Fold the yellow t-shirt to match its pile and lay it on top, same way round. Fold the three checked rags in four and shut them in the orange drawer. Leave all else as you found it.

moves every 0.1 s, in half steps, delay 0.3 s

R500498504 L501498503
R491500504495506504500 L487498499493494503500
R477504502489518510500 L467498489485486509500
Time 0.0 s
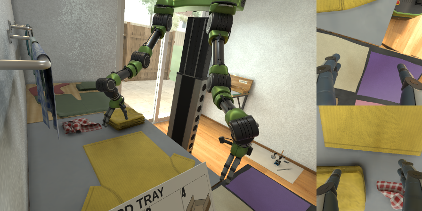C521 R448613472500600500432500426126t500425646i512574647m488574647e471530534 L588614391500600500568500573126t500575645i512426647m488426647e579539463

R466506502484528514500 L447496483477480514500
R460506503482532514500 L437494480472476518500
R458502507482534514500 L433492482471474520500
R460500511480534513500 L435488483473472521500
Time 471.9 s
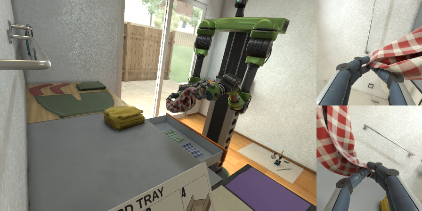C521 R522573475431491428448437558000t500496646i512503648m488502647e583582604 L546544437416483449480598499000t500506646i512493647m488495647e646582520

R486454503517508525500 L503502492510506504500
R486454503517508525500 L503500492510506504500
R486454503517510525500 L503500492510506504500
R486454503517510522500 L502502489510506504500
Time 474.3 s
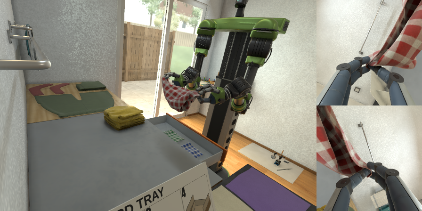C521 R512544475426478437503405530000t500496646i512503648m488502647e579578589 L547546430411486456475594522000t500506646i512494647m488496646e643581512

hold
hold
hold
hold
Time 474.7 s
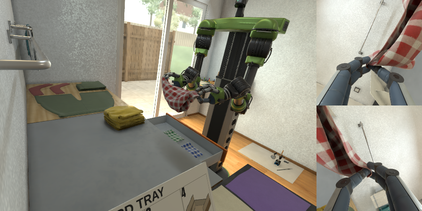C521 R512544475426478437503405530000t500496646i512503648m488502647e579578589 L547546430411486456474594522000t500506646i512494647m488497646e643581512

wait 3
R500486500501502503500 L498506511509504501500
R499472497500502507500 L497514517518510502500
R500460496501504510500 L494520520525514502500
R501458494503504511500 L494524520527516503500
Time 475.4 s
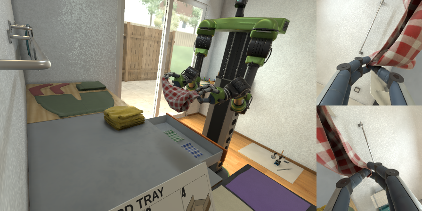C521 R512544475426478437503405530000t500496646i512503648m488502647e579578589 L547546430411486456474594522000t500506646i512494647m488497645e643581512

R500458493503506511500 L494524520527518503500
R500458493504506509500 L493524522527518503500
R500458496503504511500 L495524523527516503500
R500456496503504511500 L495524523527516503500
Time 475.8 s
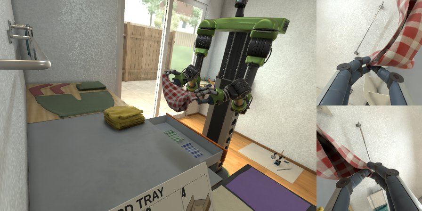C521 R512538474426475438509405529000t500496646i512503648m488502647e578577585 L546550433408491461476590536000t500506646i512495647m488497645e643581511

R500456496501504510500 L496524521527516503500
R499458494502506508500 L493522522527518503500
R500460493502506508500 L491518522528516501500
R501466491503506507500 L488514526529516499500
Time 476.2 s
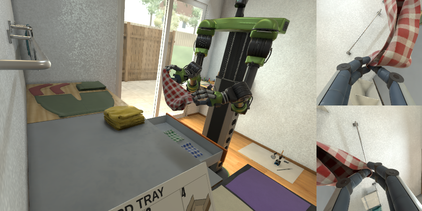C521 R512531473426471439515405527000t500496646i512503648m488502647e577575581 L545555436405495469479582552000t500506646i512495647m488497645e643580510

R504468490503504507500 L486510526530516498500
R504468490503504507500 L485510528530516498500
R504468490503504507500 L486508526530516498500
R504468490503504507500 L486508526532516499500
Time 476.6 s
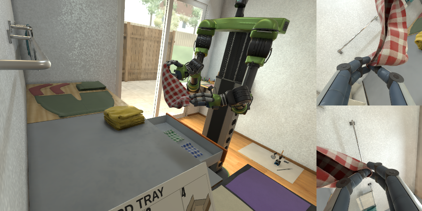C521 R511524471425469441520405525000t500496646i512503648m488502647e577573577 L543558440403499478484573567000t500506646i512495647m488497645e642580508

R504470490502504504500 L486508526532516499500
R504468490502504504500 L486510526531514496500
R504468490504504505500 L486510526531514496500
R503470492503504507500 L487508528528514496500
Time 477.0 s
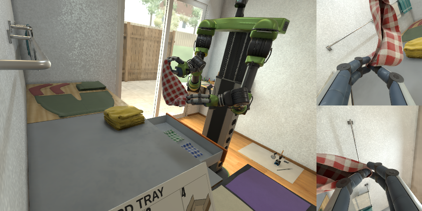C521 R512520469425467442524406523000t500496646i512503648m488502647e576571573 L541560444401503487491559580000t500506646i512495647m488498645e640579506

R502478497 L490506520520510498500
hold
L499500506504502500500
R501496503
